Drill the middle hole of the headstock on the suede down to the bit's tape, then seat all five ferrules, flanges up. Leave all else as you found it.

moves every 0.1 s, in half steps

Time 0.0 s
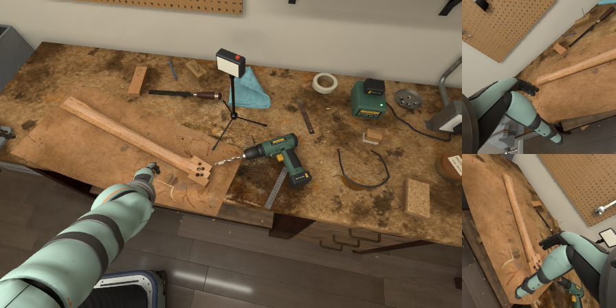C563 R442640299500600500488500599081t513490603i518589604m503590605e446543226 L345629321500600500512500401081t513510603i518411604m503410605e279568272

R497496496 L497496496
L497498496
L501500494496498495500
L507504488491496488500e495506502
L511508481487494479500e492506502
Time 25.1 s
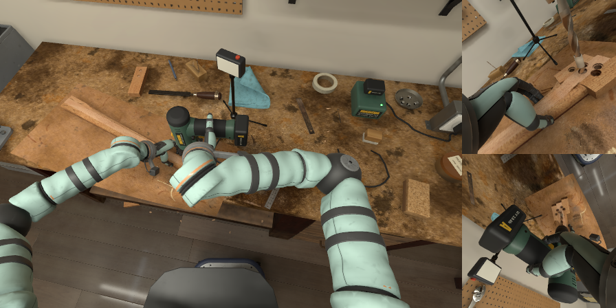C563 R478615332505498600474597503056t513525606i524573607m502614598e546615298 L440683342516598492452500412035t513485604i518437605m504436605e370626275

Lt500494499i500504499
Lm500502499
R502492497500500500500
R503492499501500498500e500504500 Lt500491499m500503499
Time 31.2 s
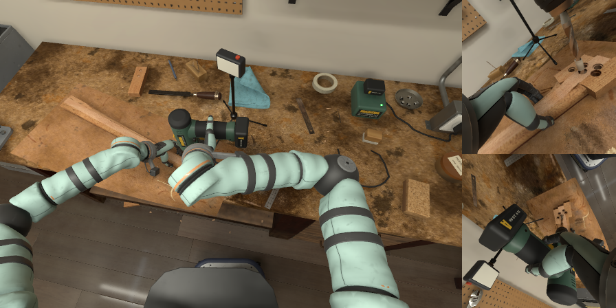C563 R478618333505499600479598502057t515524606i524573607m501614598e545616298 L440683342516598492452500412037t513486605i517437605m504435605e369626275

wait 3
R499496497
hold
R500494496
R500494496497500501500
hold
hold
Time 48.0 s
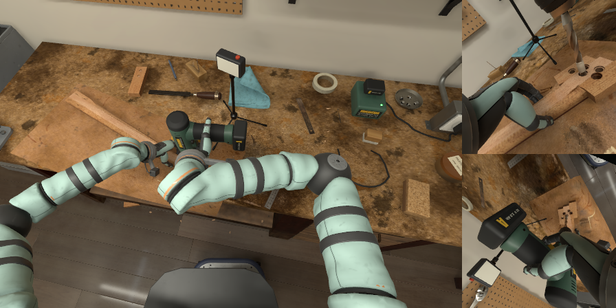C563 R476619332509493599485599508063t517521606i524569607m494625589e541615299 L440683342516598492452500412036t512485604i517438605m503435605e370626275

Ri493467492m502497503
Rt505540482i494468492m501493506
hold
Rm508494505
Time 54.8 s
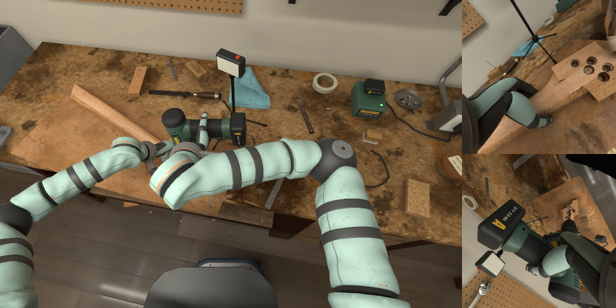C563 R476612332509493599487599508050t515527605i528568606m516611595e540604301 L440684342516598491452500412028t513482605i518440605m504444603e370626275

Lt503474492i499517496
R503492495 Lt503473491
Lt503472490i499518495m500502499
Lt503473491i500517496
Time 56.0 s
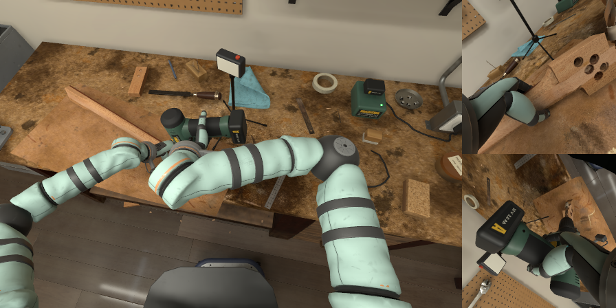C563 R475611332509493599488599508050t513527605i529568606m516611595e540603301 L440684342516598492452500412013t514472604i517448604m504447604e369626275

Lt500499500
Lt500499500i500501500
Lt501500500
hold
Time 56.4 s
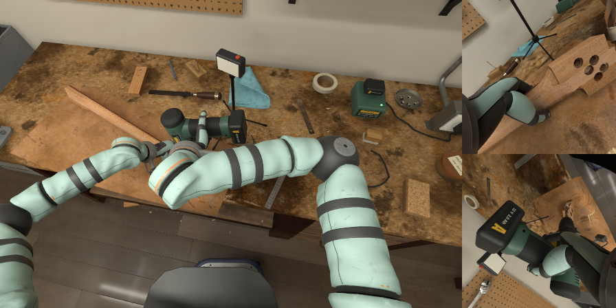C563 R476611332509493599488599508050t513527605i529568606m516611595e540603301 L440684342516598492452500412013t513473604i518448605m504447605e369626275

hold
Lt499500500
hold
hold
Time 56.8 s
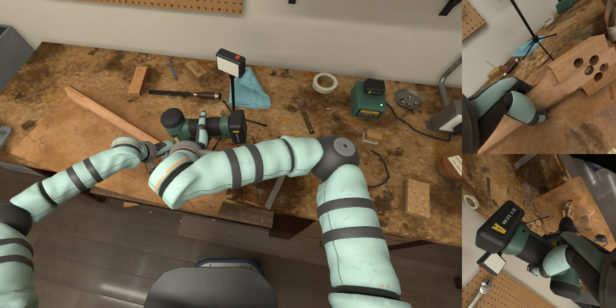C563 R476611332509493599488599508050t513527605i529568606m516611595e540603301 L440684342516598492452500412014t513474604i518448605m504447605e369626275

hold
hold
hold
hold
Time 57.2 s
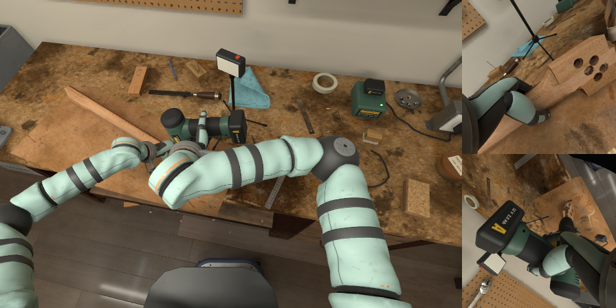C563 R476611332509493599488599508050t513527605i529568606m516611595e540603301 L440684342516598492452500412014t513474604i518448605m504447605e369626275

hold
hold
hold
L504496500t500503501i500497501m500497501
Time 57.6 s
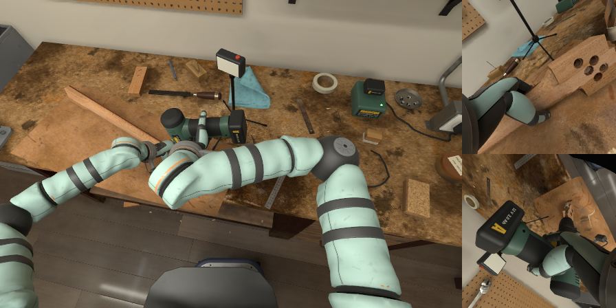C563 R476611332509493599488599508050t513527605i529568606m516611595e540603301 L440684342516598492452500412014t513474604i518448605m504447605e369626275

L507496504t499516503i500485503m500485502
L508496507t500528501i500471501m500472501
L509496508t500529499i500471499m500472499
L509496505m500481498
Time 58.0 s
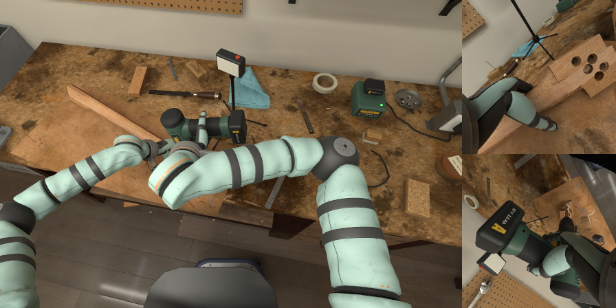C563 R475611332509493599488599508050t513527605i529568606m516611595e540603301 L441684344516598491452500412064t513498606i518421607m504422607e371627276

L506494501
L506496501
L505496503
L503496502
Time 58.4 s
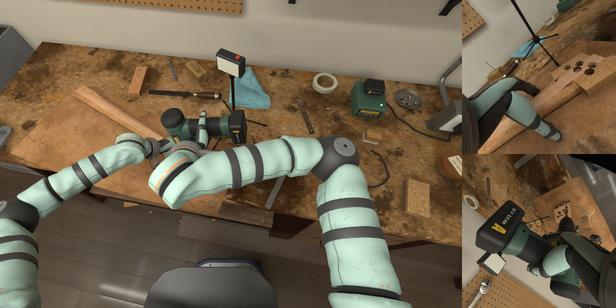C563 R476611332509493599488599508050t513527605i529568606m516611595e540603301 L442684345516598491452500412081t513507604i518414605m504413605e372627277

L504496500
L506496501
L506496501
L506496501
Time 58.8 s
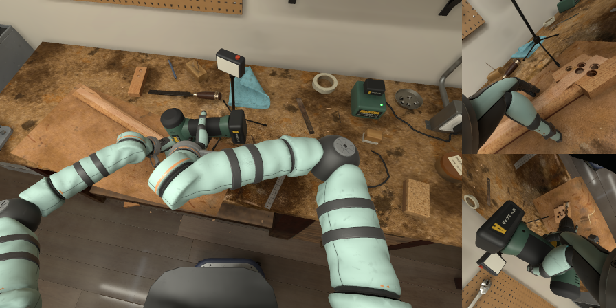C563 R476611332509493599488599508050t513527605i529568606m516611595e540603301 L443684346516598491452500412081t513508604i518414605m504413605e373627278

L505494503
L503494502
L504496500
L506496501
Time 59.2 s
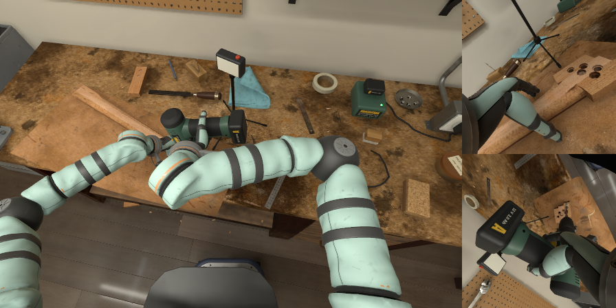C563 R476611332509493599488599508050t513527605i529568606m516611595e540603301 L443683347516598492452500412081t513508604i518414605m504413605e374627279

L505496503
L504496500
L504496500
hold
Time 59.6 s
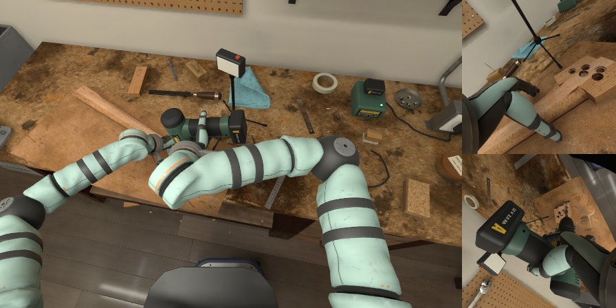C563 R476611332509493599488599508050t513527605i529568606m516611595e540603301 L444683348516598492452500412081t513508604i518414605m504413605e375627279

hold
hold
R502480497e503476502 L502472497t500497500i500503500
R502464497e505450503 L501450498t500490502i500506501m500503500
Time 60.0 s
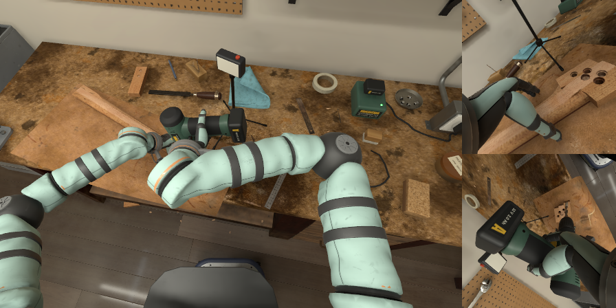C563 R475609332509493599488599508050t513527605i529568606m516611595e540601301 L444680348516598492452500412078t513505604i518416605m504413605e375626280

R503448495e502448501 L495446502503500504500t500497500i500501500m500502500
R506444497498502503500e505444498 L482452508505500507500t500494501i500503501m500502500
R523456515491508509500e527456497 L460470523508502514500t500483501i500512502m500506501
R545474534485514515500e540484495 L436488540512502520500t500503499i500500499m500502500
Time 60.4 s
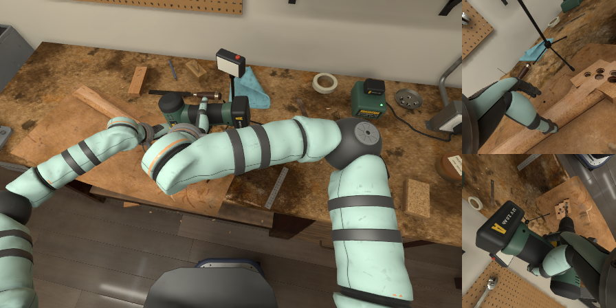C563 R479600335513497599484599505050t513527605i529568606m516611595e543589301 L437672353508600496451501413060t513493606i518424607m504418606e372620280

R554492542483516518500 L428496547514502524500i500496499
R555504540480518519500 L426496550516504525500
R556510536480518519500 L424498549515504527500
R554514530482518520500 L423498547517502528500
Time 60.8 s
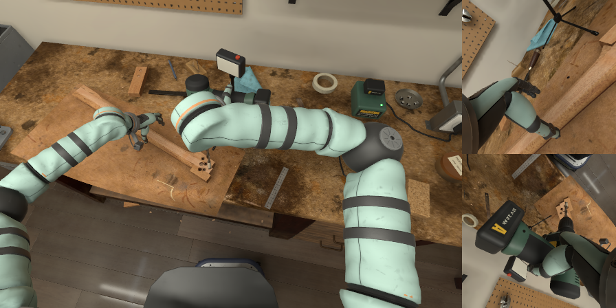C563 R491603345526514596471596494050t513527605i529568606m516611595e552591300 L419673365489599507449500414074t513504604i518417606m504417605e372617281

R553516528482518520500 L423496547518502526500
R554518526480518519500 L423496547516502525500
R555520524480518519500e530534492 L422498548516502525500
R554524523482516520500e528536491 L423500547518504526500
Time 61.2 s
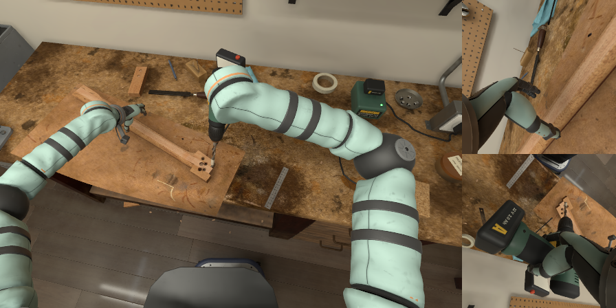C563 R502609351535529589459590487050t513527605i529568606m516611595e559597298 L403673375473595517447500415074t513504604i518417606m504417605e373617282

R553526520481516521500e529526489 L430502543516504525500
R553526516481518521500 L440504537513502521500
R550530512482518520500 L462512522510500515500
R550530510482518520500 L482520508
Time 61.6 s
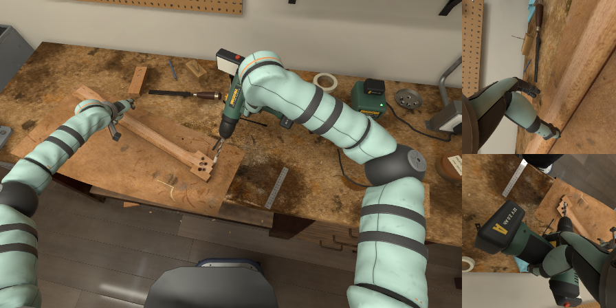C563 R515619356541547578443580481050t513527605i530568606m516611595e566602295 L389676384459587526446500416074t513504604i518417606m504417605e376618284

R549532507479518521500 L493526501503500504500
R547534506479516521500 L499528497
R545536502481516521500 L502530497
R544536499482518520500 L500526496
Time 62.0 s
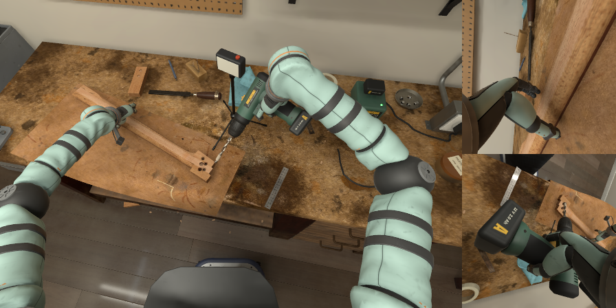C563 R525629358543564564430569479050t514527605i530568606m516611595e572607292 L388683384458587527446500416074t513504604i518417606m504417605e379622285

R541536496482518520500 L503514495
R540538495481518521500
R537540491481516521500
R535540487481516521500
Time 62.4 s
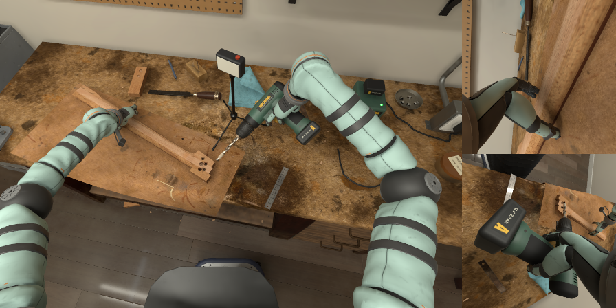C563 R534640357541577548419555480050t514527605i530568606m516611595e577611289 L388685384458587527446500416074t513504604i518417606m504417605e380623285

R533540486481518521500
R532540484482518520500
R527542481482518520500
R525542480481516521500
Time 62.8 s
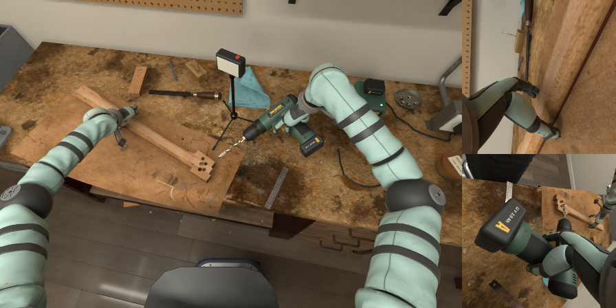C563 R541651354536588531410542485050t515526605i529568606m516611595e580616285 L388685384458587527446500416074t513504604i518417606m504417605e380623285

R523542476481516521500e507532483
R522542473482518520500
R518544471482518520500
R514544471483516522500
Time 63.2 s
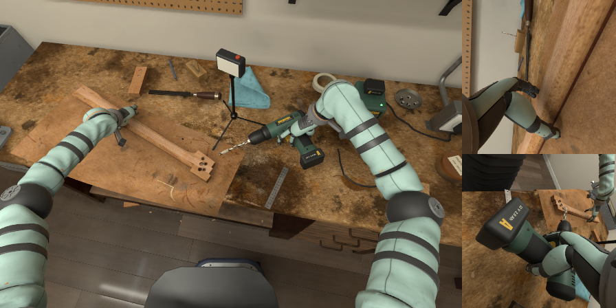C563 R545663348526595514404527493051t516526605i529568606m516611595e583623280 L388685384458587527446500416074t513504604i518417606m504417605e380623285

R512544470484516521500
R509540468483516518500
R505520480490510513500
R500500491
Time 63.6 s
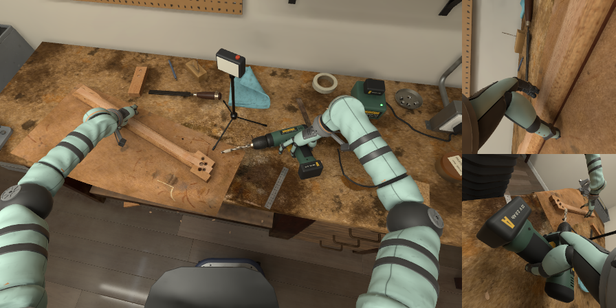C563 R547672343518598502402518499051t517525605i528568606m516611595e585628276 L388684384458587527446500416074t513504604i518417606m504417605e380623285

R497490496500500504500
hold
hold
hold
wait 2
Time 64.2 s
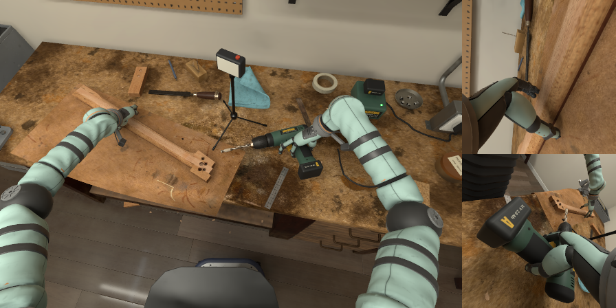C563 R547672343518598502402518499051t517525605i528568606m516611595e585628276 L388685384458587527446500416074t513504604i518417606m504417605e380623285

R496488495 L498494495
L497496494
R496488495
hold
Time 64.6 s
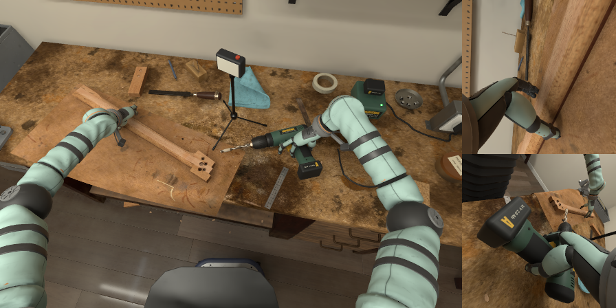C563 R547672343518598502402518499051t517525605i528568606m516611595e585628276 L388685384458587527446500416074t513504604i518417606m504417605e380623285

hold
R499490497503500504500
R497494496504500505500 Lt500493501i500504500m500506500
R497500496506498506500 L500494496t500487501i500510500m500511500
R497504496509496505500 Lt500487500i500510499m500512500
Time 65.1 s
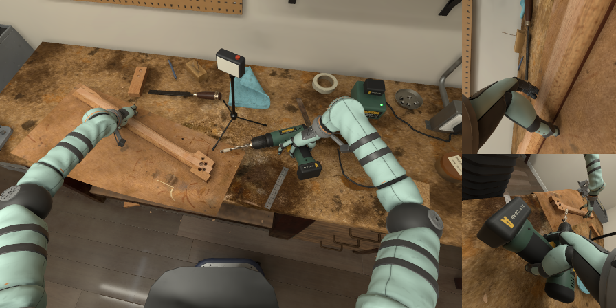C563 R547673343517598504401517499051t517525605i528568606m516611595e585629275 L388684384458587527446500416063t513498605i518422606m504423605e380623285

R497506496509494505500 Lt500490500i500509500m500512500
R497506496508494507500 Lt500496500i500511500m500511500
R497506498509496508500 Lt500499500i500502500m500499500
R497506498509496508500 Lt501486498i500508499m500502499
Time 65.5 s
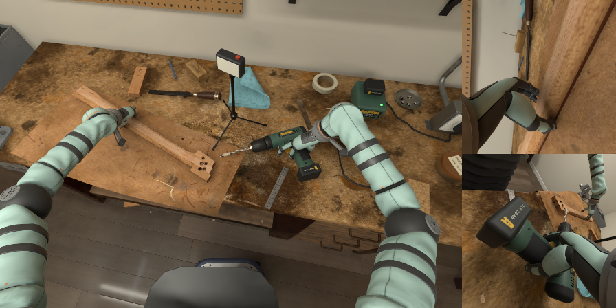C563 R546676343514598511401515496051t517525605i528568606m516611595e585632273 L388684384458587527446500416049t513493605i518431606m504432606e380623285

R496506495509494505500 Lt502471495i499515498m500506498
R496504495509496505500 Lt502466492i499519497m500510498
R497504496506498506500 Lt502468492i499520496
R499504497504498505500 Lt503466490i500524495m500514497
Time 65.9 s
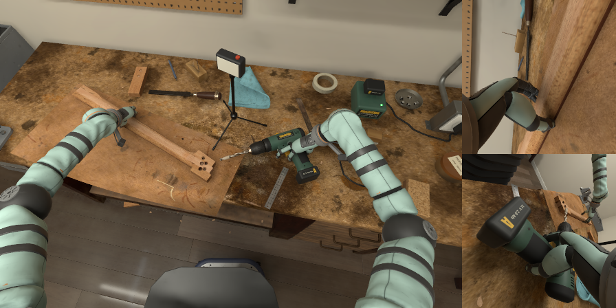C563 R546679343513598516401514494051t517525605i529568606m516611595e585635271 L388684384458587527446500416046t512489605i517431605m503432605e380623285

R497500496
R497500496502498505500 L498498492
R497500496 L494498485501498498500
R497498496 L491498479
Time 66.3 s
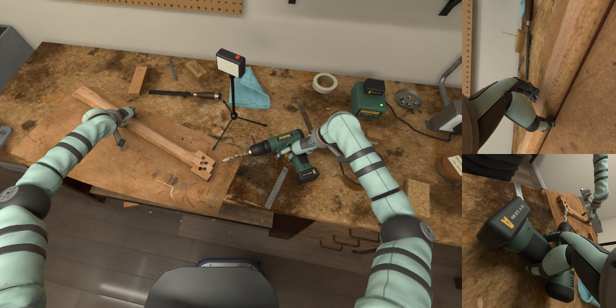C563 R546682344511598517401512493051t517525605i529568606m516611595e584636271 L388684383458587527446500416045t512489605i518431606m503432605e379623284

R497498496 L489498478500498500500
R498498495 L489496478500496500500
R498498495 L490498476
R497496496 L490498476500498500500
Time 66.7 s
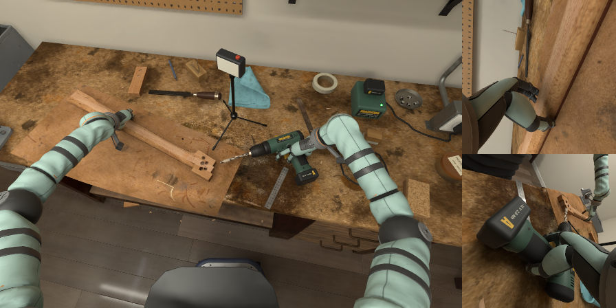C563 R546684344511598517401512493051t517525605i529568606m516611595e584637270 L386684380457587526449500414045t513489604i518431606m503432605e375623281

L489498478500498500500
L491498479501498498500
L490498481501498498500
L490498481500498500500
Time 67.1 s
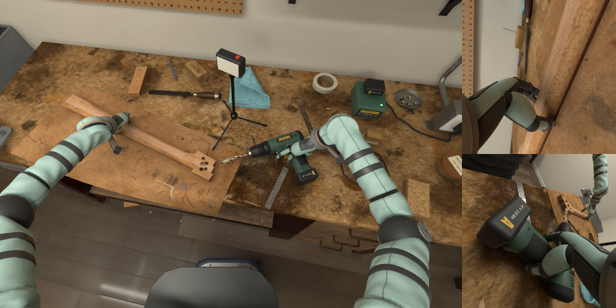C563 R546684344511598517401512493051t517525605i529568606m516611595e584637271 L384684377457587525451500413045t513489604i518431606m503432605e371623278

L491498479500498500500
L492498482
hold
hold
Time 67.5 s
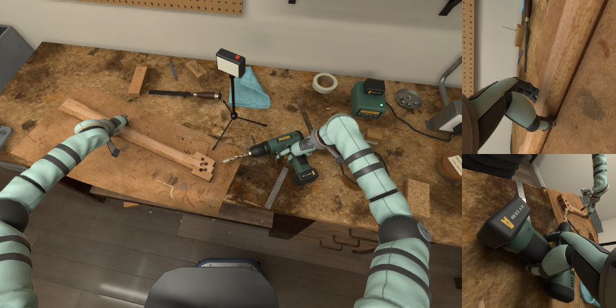C563 R546684344511598517401512493051t517525605i529568606m516611595e583637271 L383684374456587524452500412045t514489604i518430606m503432605e369623276

hold
R497498496501500498500t503518495i495484499 Lt500483497i499513498m501507499
Rt500499500i500499500 Lt500499500i500501500m500501500
Ri500501500 Lt500501500i500499500m500499500
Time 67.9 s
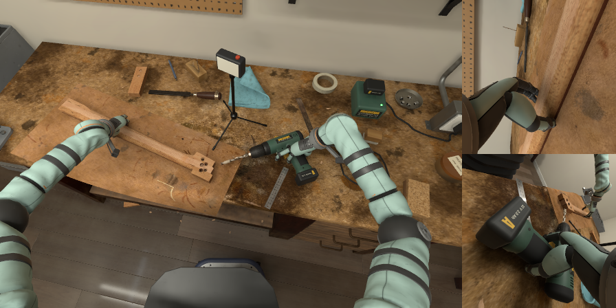C563 R546684344513598517401514493054t516523606i529567606m516611595e583637271 L383684373456587524452500412047t514490604i518430606m503432605e369623276

Rt501500499i500502500 Lt500501500i500499500m500499500
Rt501501499i500503500 Lt500501500i500498500m500498500
Rt501500500i500504500m499499501 Lt500502500i500498500m500497500
R499496497502500501500t499490499i496511499m494491506 Lt499509500i500492500m500491500
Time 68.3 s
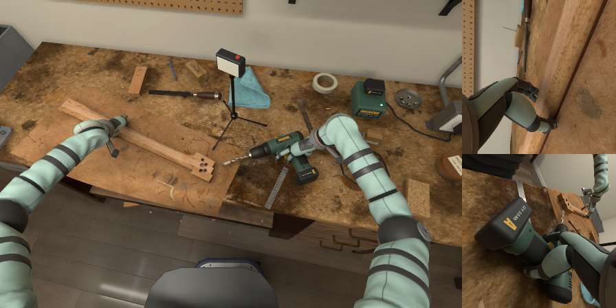C563 R546684344512598517401513493057t516519606i528568606m515610595e583637271 L383684373456587524452500412051t514492605i518427606m503429605e369623276

Rt497477498i492516498m491486508 L499494497t499511500i500489500m500489500
Rt496469496i488520497m491485507 L501482498t499508500i500493500m500493500e500488504
Rt498477497i489521495m494489504 L501472498t499503500i500499500m501498500e495480504
Rt499489498i489517493m497493502 L502466497i500503500
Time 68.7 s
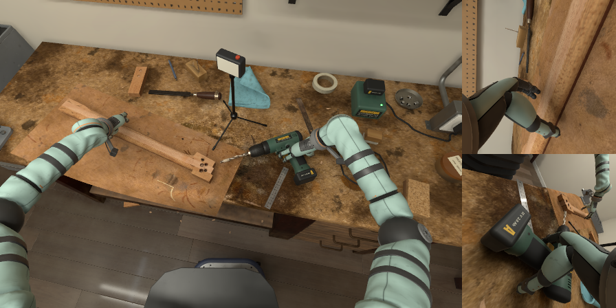C563 R546684343511598518401513492081t513491603i519589604m505595604e583637270 L383681373456587524452500413071t513502605i518418606m503420605e368621276

Rt500498500i490511494m498495502 L508464493499498497500t500499500
Ri492505496m499494502 L518460489497498494500
R501494498500500500500i495498500m499494502 L529456484494500490500
R501486498494494503500i500494503 L542454478493500487500
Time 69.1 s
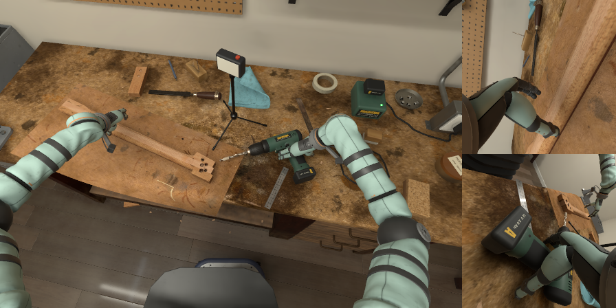C563 R545684343511598518401513492081t513489603i512597599m502592605e583637271 L387673371460589522452500412068t513501605i518421606m504420605e366616275

R500478496488486505500i505493504m501495501 L550458473493498484500
R500474496488484505500i506494504 L556468470489498482500
R498472495487484507500m501496500 L562478468488498480500
R498470495487484507500 L568488465489498478500
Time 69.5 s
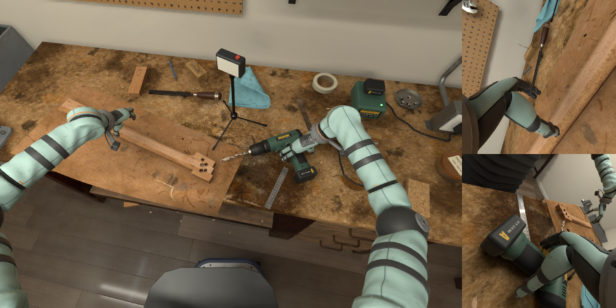C563 R545679343506599510402508480081t513489603i517590604m503588606e581633276 L399667365472595515454500411068t513501605i518421606m504420605e364613275

R497470496488486505500 L572498462489500478500
R497470496489486503500m500501500 L572502462488500477500
R498470495491486504500m500503500 L571502464488498477500
R497480496494492503500 L571500464488498477500
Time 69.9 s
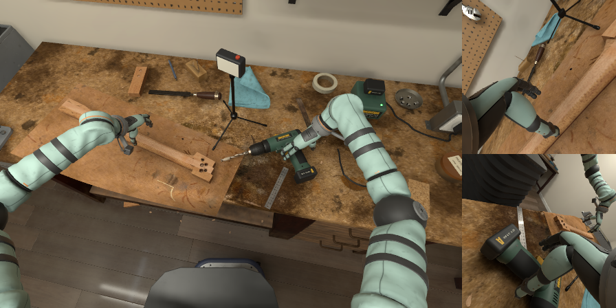C563 R544673342502600502405502468081t513489603i518589604m503588606e579628280 L416668357489599507455501411068t513501605i518421606m504420605e365615275

L572500462488498477500
L572500462488498477500
L572502462488500477500
L572502462488500477500
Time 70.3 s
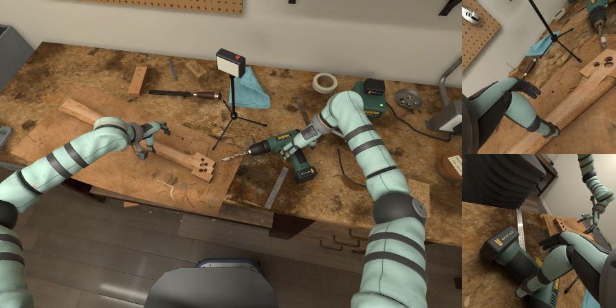C563 R544673342501600500405501467081t513489603i518589604m503589606e579628281 L433668349506600497456500410068t513501605i518421606m504420605e368618277

L565502465488498480500
L540500479493498487500
L512498491
hold
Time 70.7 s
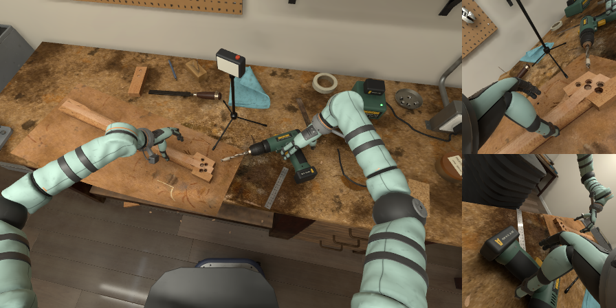C563 R544673342501600500405501467081t513489603i518589604m503589606e579628281 L442669345516598492457500410068t513501605i518421606m504420605e370621277

hold
L498496499
hold
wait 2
R501498498
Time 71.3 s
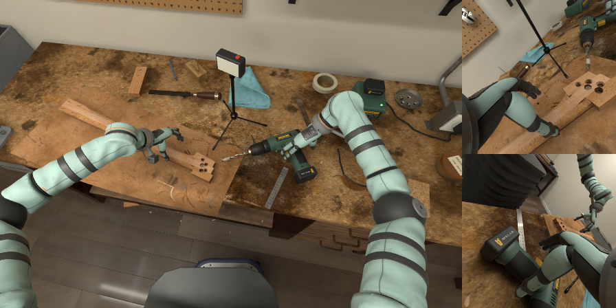C563 R544673342501600500405501468081t513489603i518589604m503589606e579628281 L442669345516598492457500410068t513501605i518421606m504420605e370621277

L500498500
R499498497
hold
hold
hold
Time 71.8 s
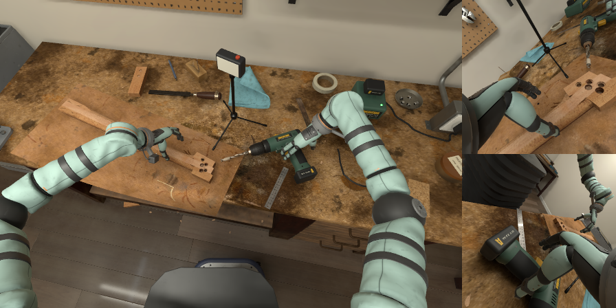C563 R544673342501600500405501468081t513489603i518589604m503589606e578628281 L442669345516598492457500410068t513501605i518421606m504420605e370621278

R499520506 L500498496
R498540515 L498498495
R498540512
R498532503
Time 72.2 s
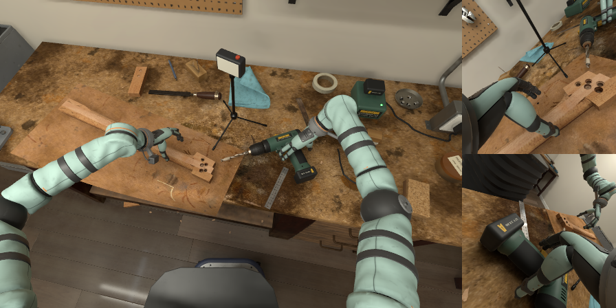C563 R544680345501600500405501467081t513489603i518589604m503589606e574630283 L442669345516598492457500410068t513501605i518421606m504420605e370621277

R499526497
R500522496
R500512496
R499500497500502500500
